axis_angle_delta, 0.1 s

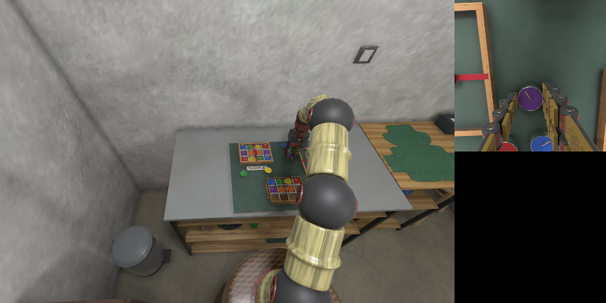R 621 -405 40, 0 1 -100, 27 96 1, 36. Base. Camera 52 162 943, 60 -20 -77, -31 -95 0

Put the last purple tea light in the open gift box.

position: 0.0 0.0 0.0; gripper: 3.2
base: 0.0 0.0 0.0
